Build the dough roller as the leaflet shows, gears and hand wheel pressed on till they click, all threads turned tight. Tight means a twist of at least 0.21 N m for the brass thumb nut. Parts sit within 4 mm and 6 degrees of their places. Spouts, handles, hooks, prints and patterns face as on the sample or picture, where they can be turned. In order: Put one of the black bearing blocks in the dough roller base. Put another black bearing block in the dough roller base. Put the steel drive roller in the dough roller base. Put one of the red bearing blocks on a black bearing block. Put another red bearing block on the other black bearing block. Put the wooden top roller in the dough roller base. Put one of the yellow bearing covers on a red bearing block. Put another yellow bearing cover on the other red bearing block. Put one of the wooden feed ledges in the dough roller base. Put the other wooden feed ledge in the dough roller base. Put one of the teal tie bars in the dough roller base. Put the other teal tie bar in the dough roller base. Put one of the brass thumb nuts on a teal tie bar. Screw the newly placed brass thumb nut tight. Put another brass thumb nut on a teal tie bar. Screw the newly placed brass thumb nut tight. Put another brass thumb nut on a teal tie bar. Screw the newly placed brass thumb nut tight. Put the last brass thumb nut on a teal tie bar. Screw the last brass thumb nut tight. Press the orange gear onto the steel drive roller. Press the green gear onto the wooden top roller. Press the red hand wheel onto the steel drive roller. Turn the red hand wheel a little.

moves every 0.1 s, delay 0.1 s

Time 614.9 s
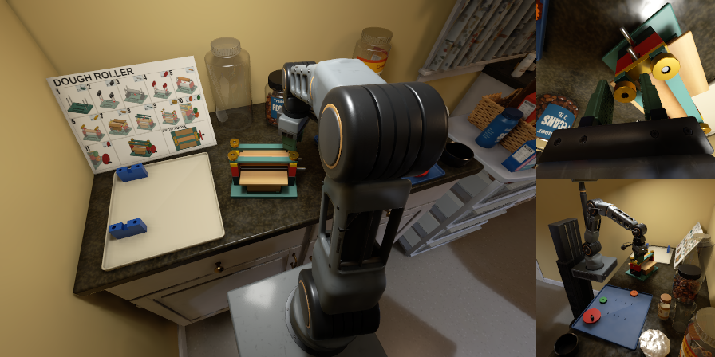C551 R517615377500600500463500407037e527539297

R500500500500445500500
R500500500500444500500
R500500500500444500500
R500500500500445500500
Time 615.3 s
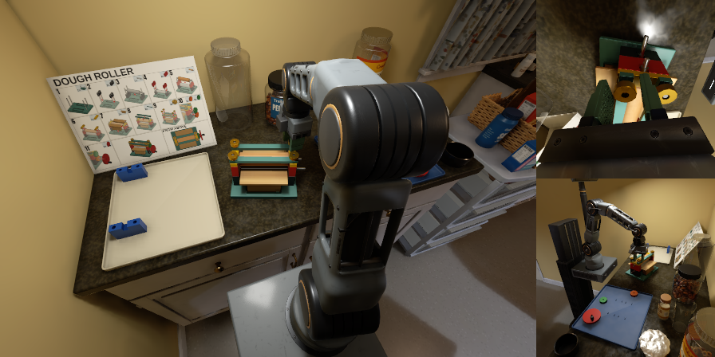C551 R517615377500600501543500410037e527539297

R500500500500445500500
R500500500500445500500
R500500500499445500500
R500500500499444500500
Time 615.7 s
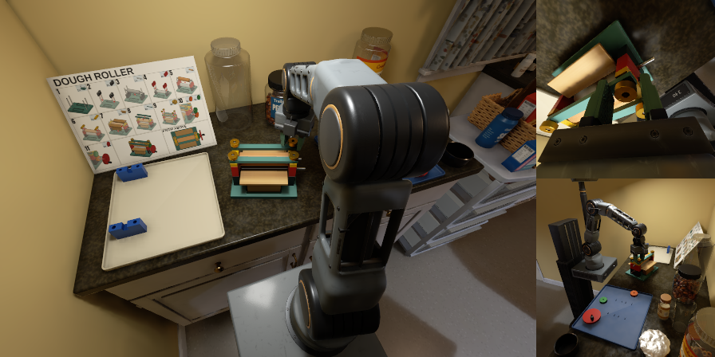C551 R517615377500600501595500470037e527539297

R500500500500444500500
R500500500500445500500
R500499500500445500500
R500500501500445500500
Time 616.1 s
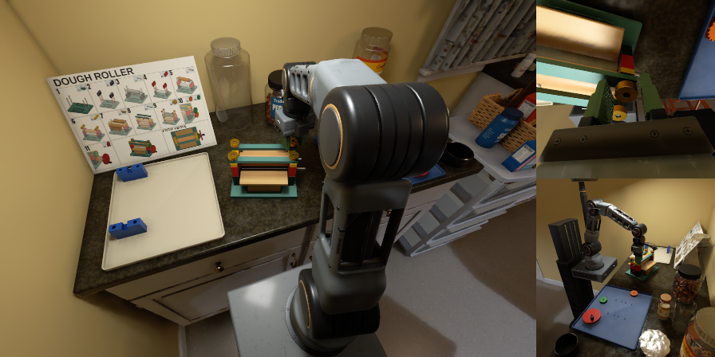C551 R517615377500600500587500549037e527539297

R500500500500445500500
R500500500500444500500
R500500500500444500500
R501500500500445500500
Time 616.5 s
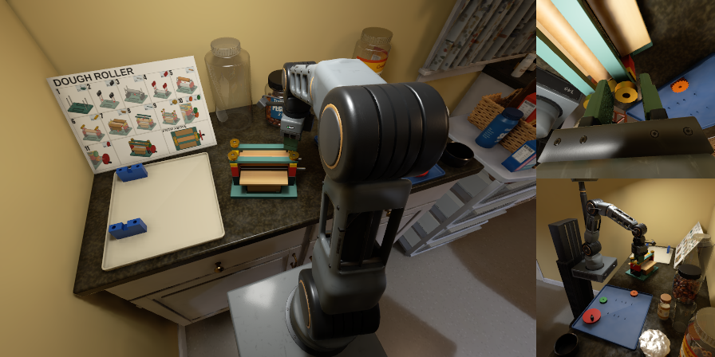C551 R517615377500600500512500599037e527539297

R501500500500445500500
R500500500500445500500
R500500500500445500500
R500500500500445500463
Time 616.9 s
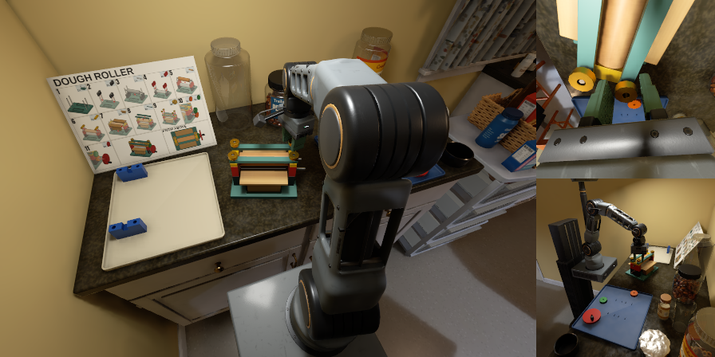C551 R517615377500600500444500583037e527539297

R500500500500450500500
R500500500500458500500
R500500500500475500500
hold
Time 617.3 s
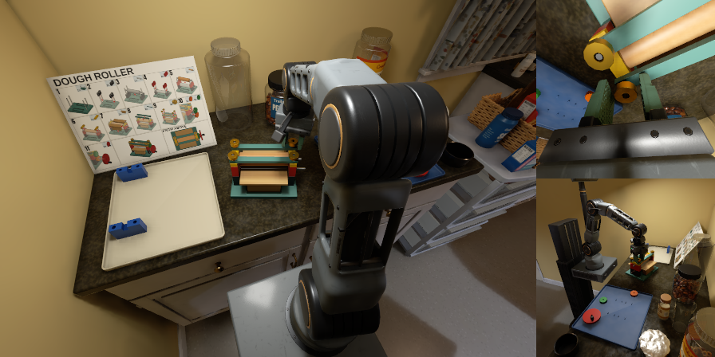C551 R517615377500600500403500524032e527539297

hold
hold
hold
hold
R500500500500516500500
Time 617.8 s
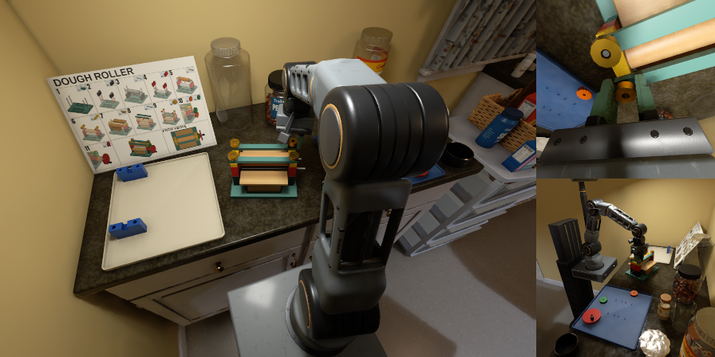C551 R517615377500600500401500517026e527539297

R500500500500534500500
R500500500500545500500
R500500500500550500500
R500500500500552500500
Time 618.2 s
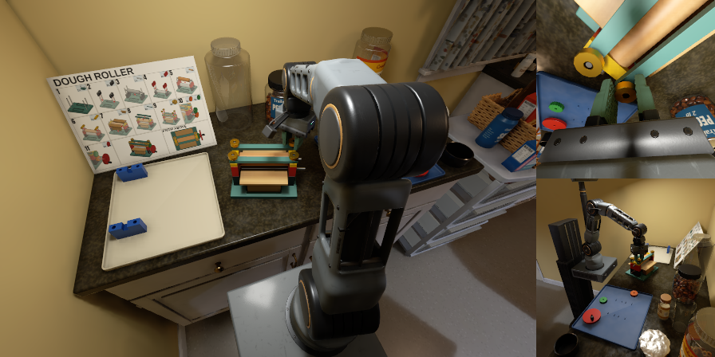C551 R517615377500600500422500563026e527539297

R500500500500553500500
R500500500500553500500
R500500500500553500500
R500500500500553500500
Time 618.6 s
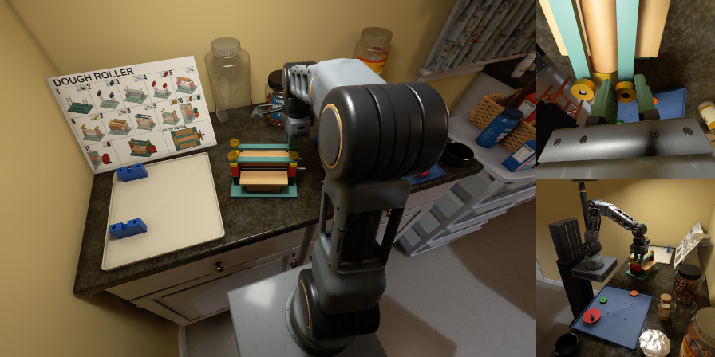C551 R517615377500600500490500599026e527539297

R500500500500553500500
R500500499500553500500
R500500499500553500500
R500500499500553500500
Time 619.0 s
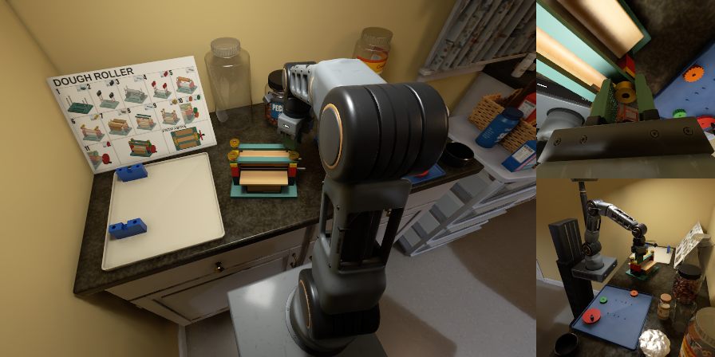C551 R517615377500600500571500571026e527539297

R500500499500553500500
R500500499500553500500
R500500499500553500500
R500500499500553500500
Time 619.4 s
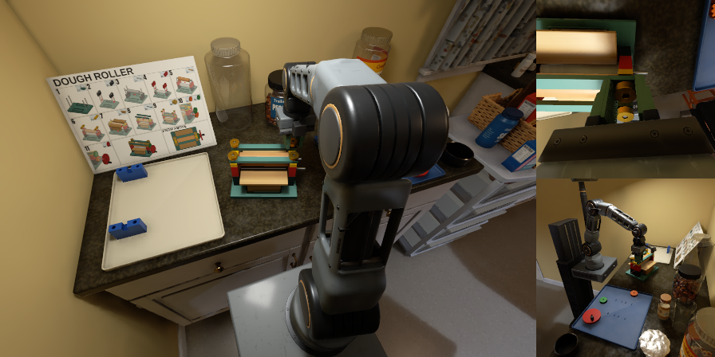C551 R517615377500600501600500510026e527539297

R500500499500553500500
R500500499500553500500
R500500499500553500500
R499500499500553500500
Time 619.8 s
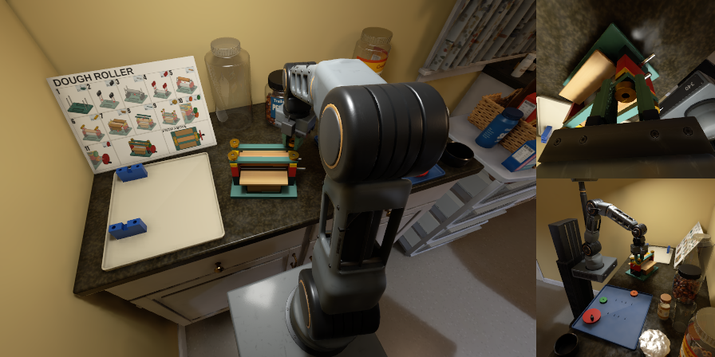C551 R517615377500600501577500436026e527539297

R499500499500553500500
R499500499500553500500
R500500500500553500500
R500500500500553500500
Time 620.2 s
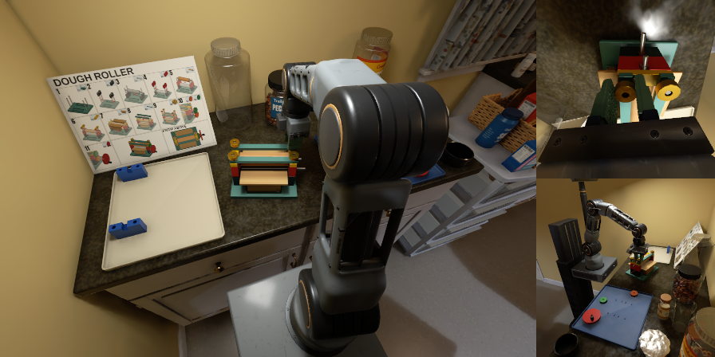C551 R517615377500600501509501400025e527539297

R500500499500553500500
R500500499500553500500
R500500499500552500512
R500500499500548500500
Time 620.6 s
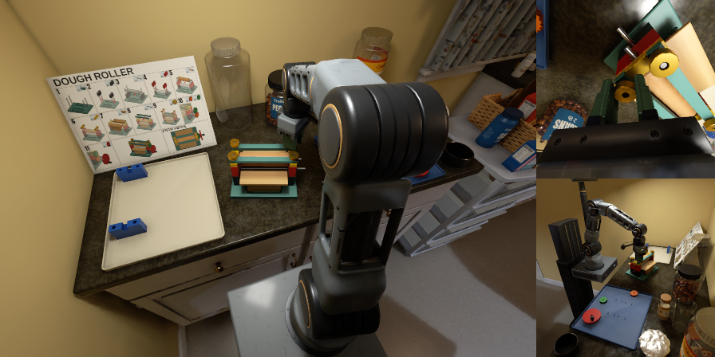C551 R517616377500600500436501423025e527539297

R500500499500540500500
R500500499500524500500
hold
hold
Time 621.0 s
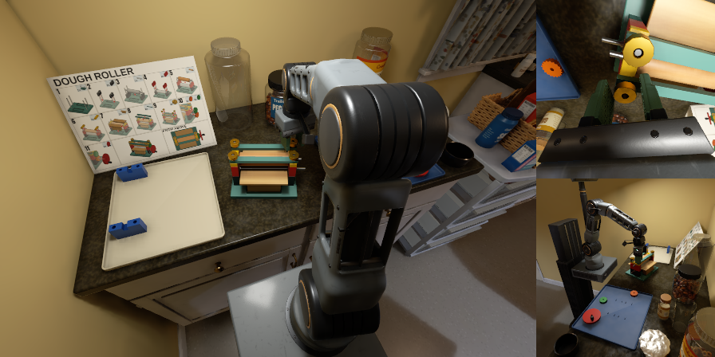C551 R517616377500600500408500461037e527539297

hold
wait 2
R500500501500484500500
R500500501500466500500
R500500500500455500500
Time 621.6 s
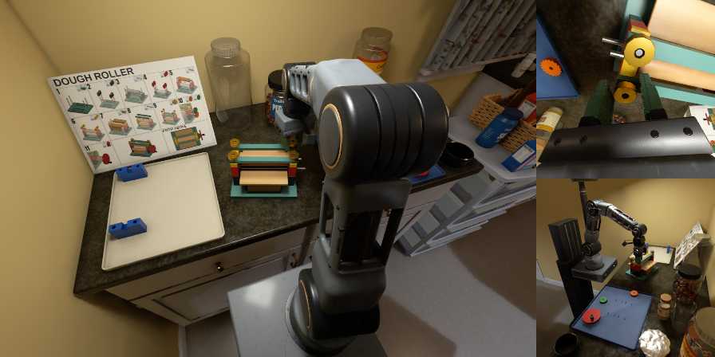C551 R517616377500600500412500453037e527539297

R500500500500450500500
R500500500500448500500
R500500500500447500500
R500500500500447500500
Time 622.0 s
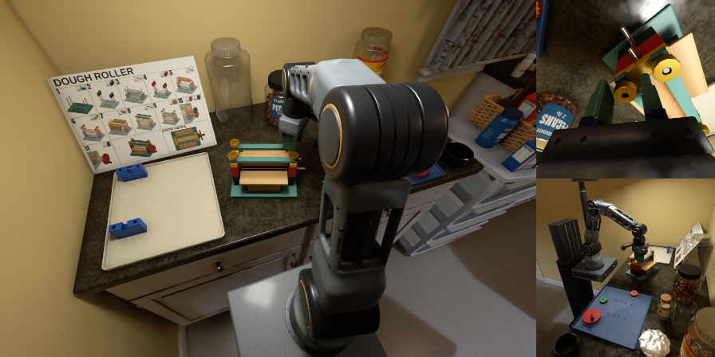C551 R517616377500600500464501407037e527539297

R500500500500447500500
R500500500500447500500
R500500500499447500500
R500499500499447500500
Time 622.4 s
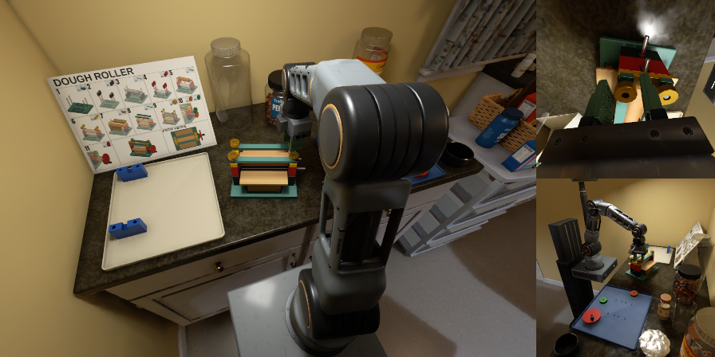C551 R517616377500600501541501409037e527539297

R500500500500447500500
R500500500500447500500
R500500500500447500500
R500500500500447500500
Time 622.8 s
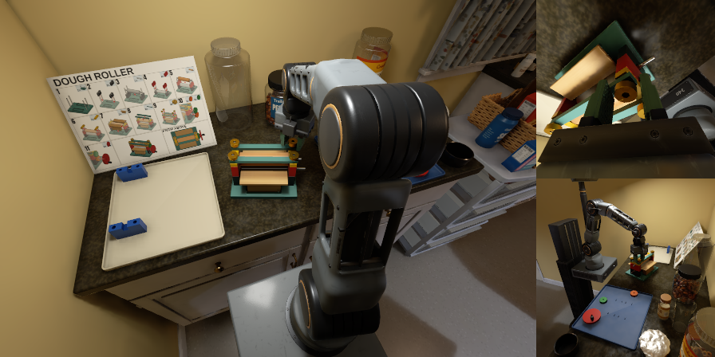C551 R517616377500600500594500465037e527539297

R500500500500447500500
R500500500500447500500
R500500500500447500500
R501500500500447500500
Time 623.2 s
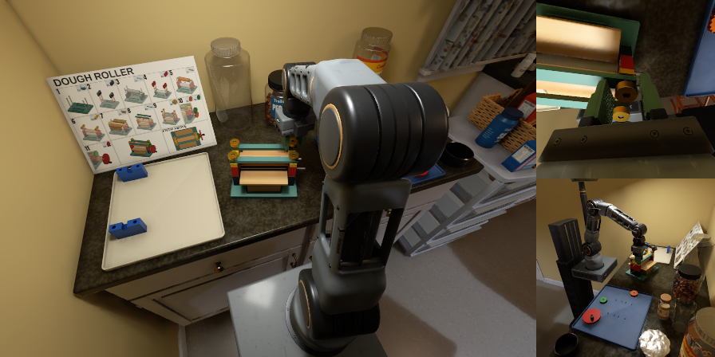C551 R517616377500600501591500542037e527539297

R501500500500447500500
R500500500500447500500
R499500500500447500500
R500500500500447500500
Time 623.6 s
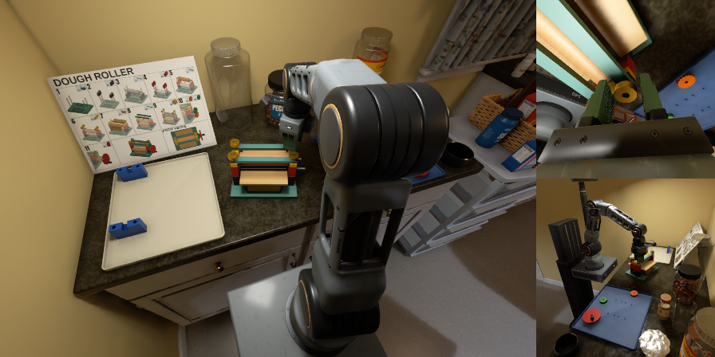C551 R517616377500600501534500594037e527539297

R500500500500447500500
R500500500500447500500
R500500500500447500500
R500500500500447500500
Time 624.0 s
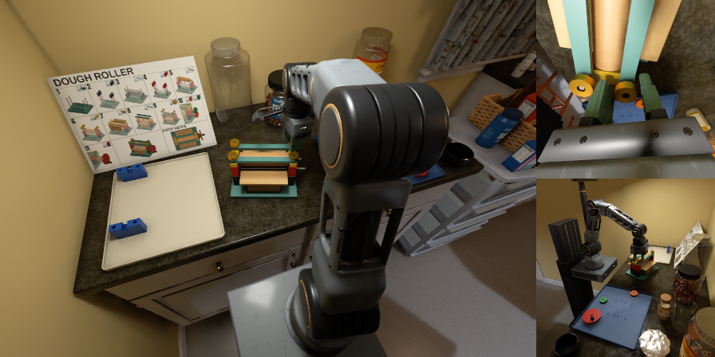C551 R517616377500600500458500591037e527539297

R500500500500448500463
R500500500500452500500
R500500500500460500500
R500500500500476500500
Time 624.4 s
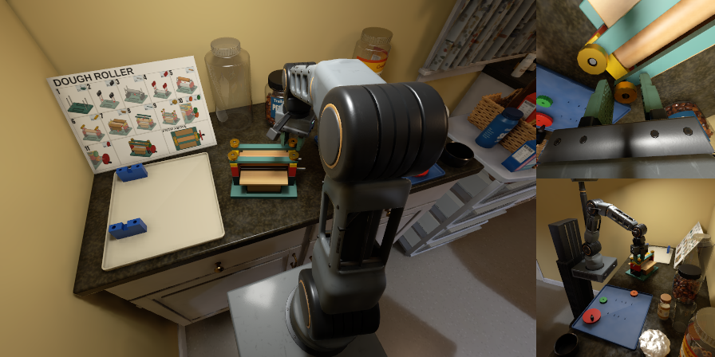C551 R517616377500600500407500537037e527539298

hold
hold
hold
hold
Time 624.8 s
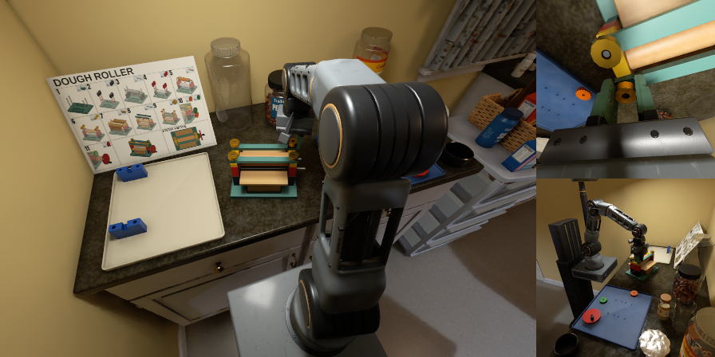C551 R517616377500600500401500516025e527539298

hold
R500500500501516500500
R500500500501534500500
R500500500500545500500
R500500500500550500500
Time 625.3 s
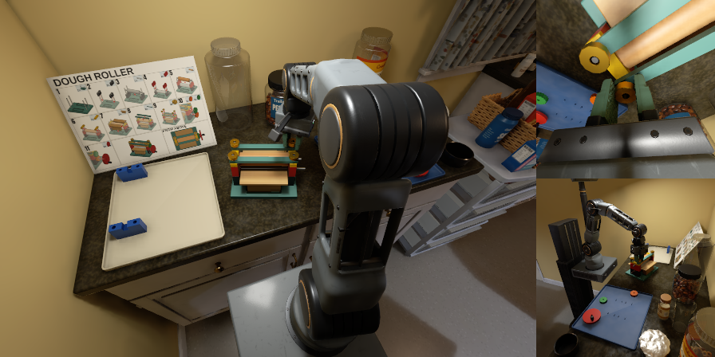C551 R517616377500600500412500547025e527539297

R500500500500552500500
R500500500500553500500
R500500500500553500500
R500500500500553500500
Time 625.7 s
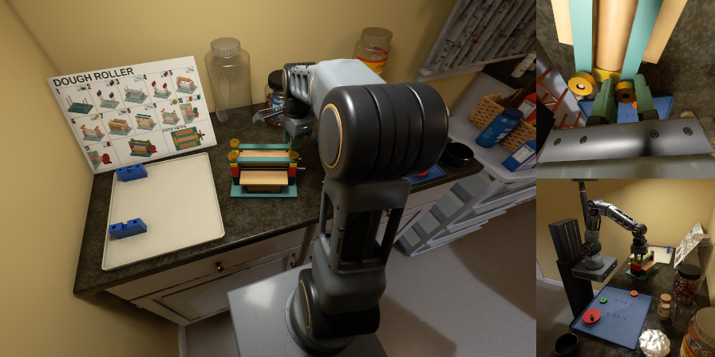C551 R517616377500600500470500595025e527539297

R500500500500553500500
R500500500500553500500
R500500499500553500500
R500500499500553500500
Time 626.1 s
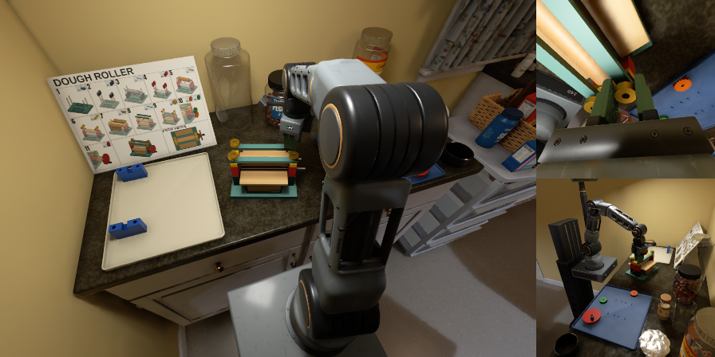C551 R517616377500600500546500589025e527539297

R500500499500553500500
R500500499500553500500
R500500499500553500500
R500500499500553500500
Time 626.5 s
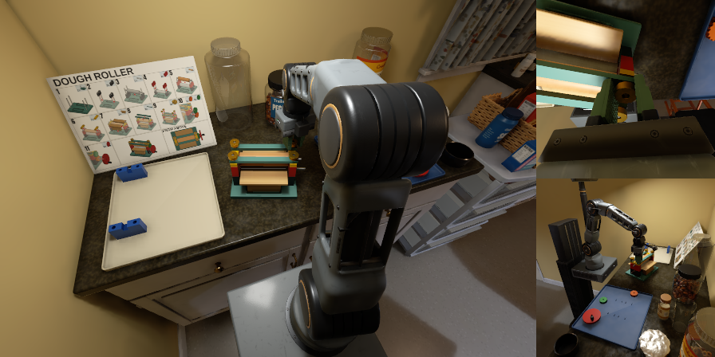C551 R517616377500600501595500530025e527539297

R500500499500554500500
R500500499500553500500
R500500499500553500500
R500500499500553500500
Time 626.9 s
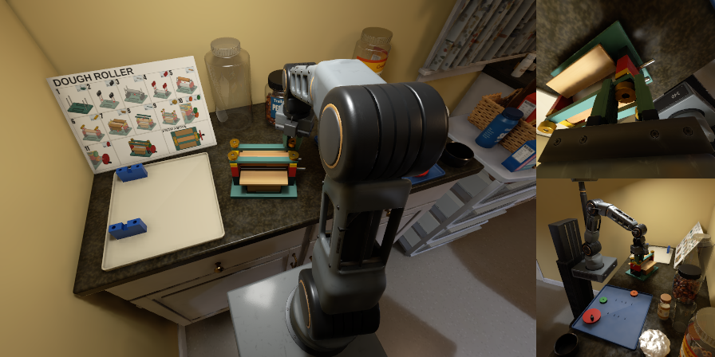C551 R517616377500600501588500453025e527539297

R499500499500553500500
R499500499500553500500
R499500499500553500500
R499500499500553500500
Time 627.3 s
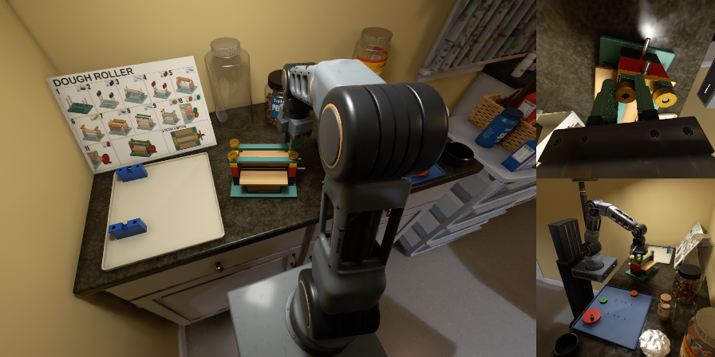C551 R517616377500600501529500404025e527539297

R499500499500553500500
R499500499500553500500
R499500500500553500500
R499500500500552500512
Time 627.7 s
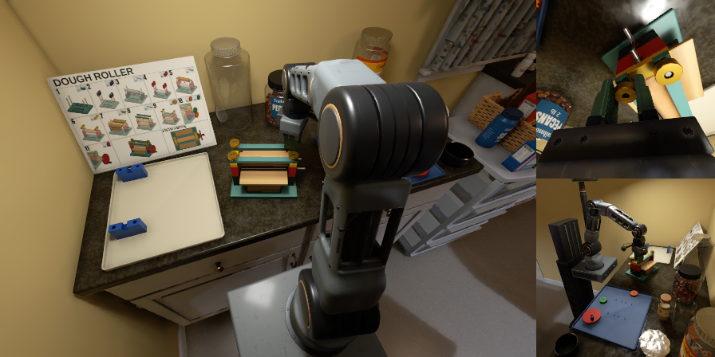C551 R517616377500600500452500412025e527539297

R499500500500548500500
R499500500500540500500
R499500500500524500500
hold
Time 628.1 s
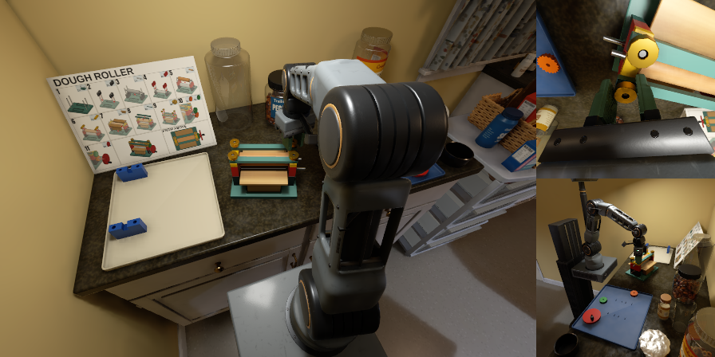C551 R517616377500600500409500458033e527539298

hold
hold
R500500500500500500500
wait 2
R501500500500484500500
R501499500500466500500
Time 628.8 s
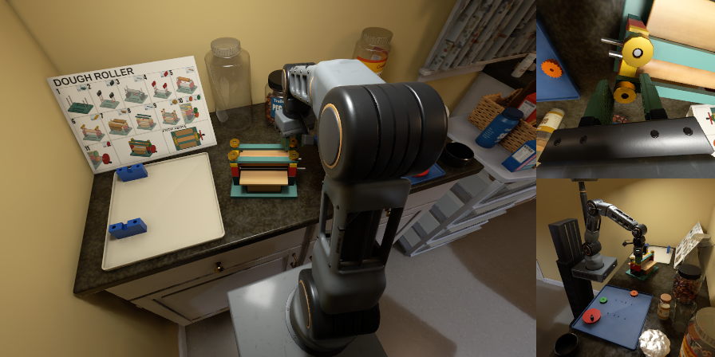C551 R517616377500600500408500461037e527539298

R500499500500455500500
R500500500500450500500
R500500500500447500500
R500500500500447500500
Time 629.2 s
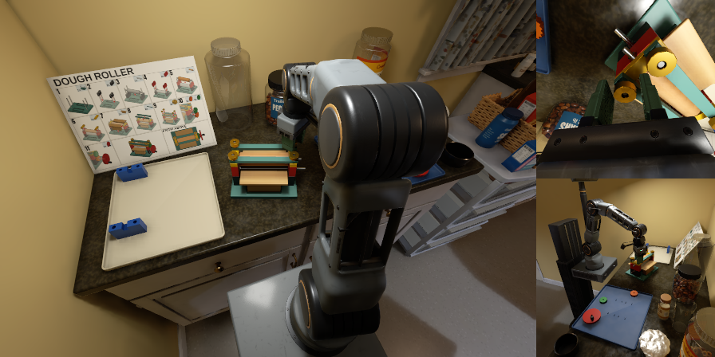C551 R517616377500600500447500415037e527539297

R500500500500447500500
R500500500500447500500
R500500500500447500500
R500500500500447500500
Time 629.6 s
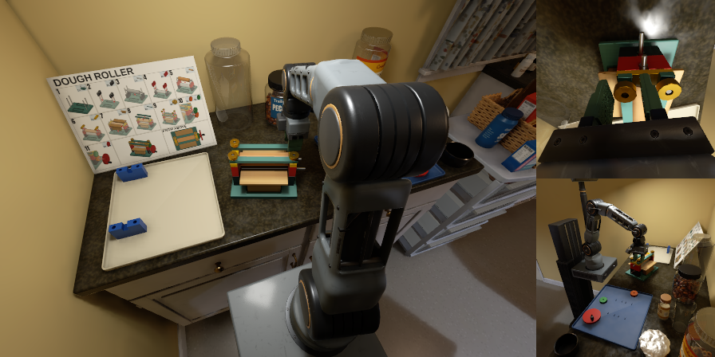C551 R517616377500600501523501403037e527539297

R500500500499447500500
R500500500499447500500
R500500500500447500500
R500500500500447500500
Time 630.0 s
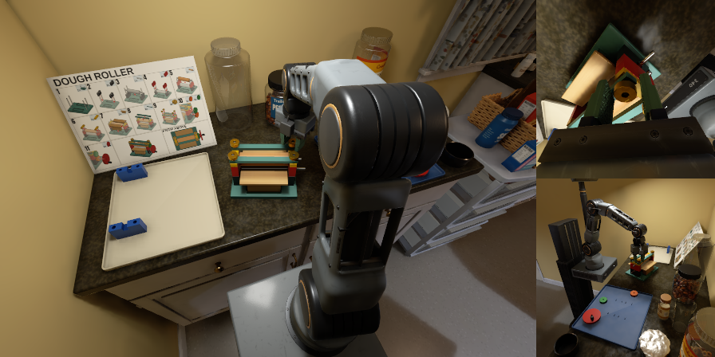C551 R517616377500600500585500447037e527539297

R500500500500447500500
R500500500500447500500
R500500500500447500500
R500499500500447500500
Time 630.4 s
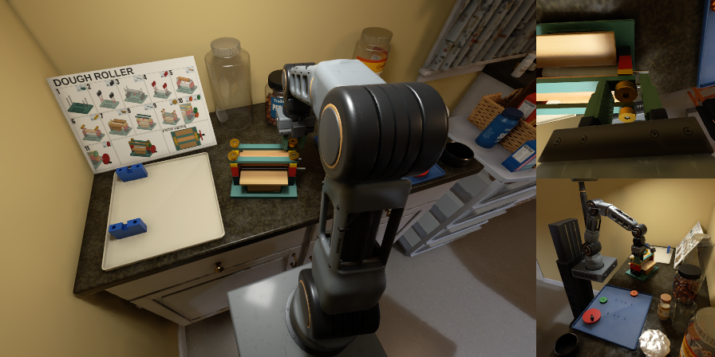C551 R517616377500600500597500523037e527539297

R500500500500447500500
R500500500500447500500
R500500500500447500500
R500500500500447500500
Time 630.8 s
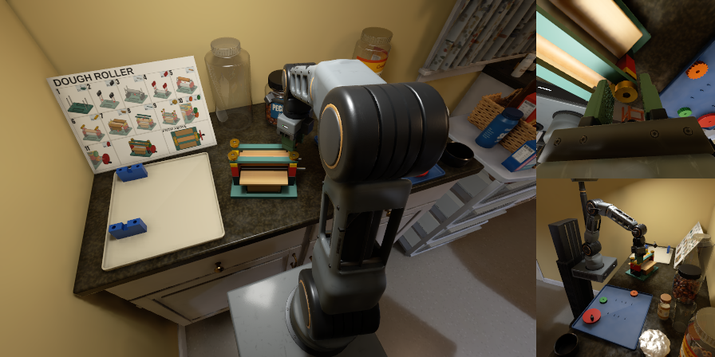C551 R517616377500600501552500585037e527539297

R500500500500447500500
R500500500500447500500
R500500500500447500500
R500500500500447500500
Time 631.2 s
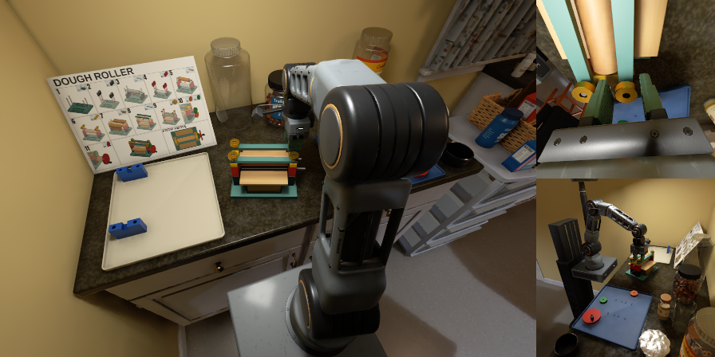C551 R517616377500600500476500597037e527539297

R500500500500447500500
R500500500500448500463
R500500500500453500500
R500500500500460500500
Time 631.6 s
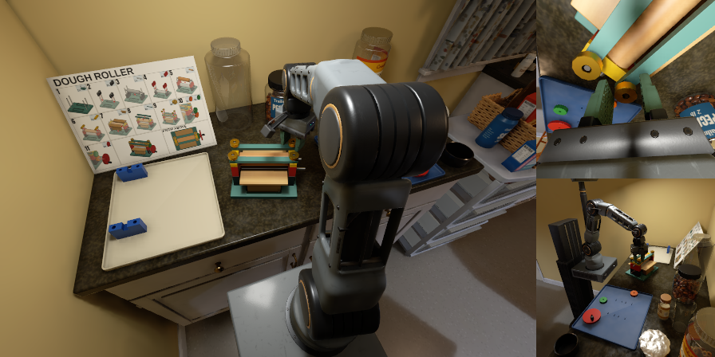C551 R517616377500600500414500552037e527539297

R500500500500476500500
hold
R500500501500499500500
hold
